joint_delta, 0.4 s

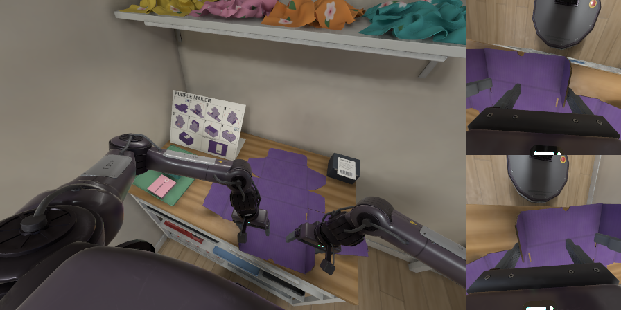R joints 64 45 -92 107 -65 -15 139, 387 -108 72, -3 23 -97, -12 97 23, 90. L joints 61 40 -90 111 -66 -24 160, 365 62 73, 2 -22 -97, -13 97 -23, 91. Torso joints 816. Base. Camera 129 33 725, 61 29 -74, 43 -90 0

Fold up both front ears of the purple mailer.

R440509488449635562404444 L428530489464683526357446 B500500500
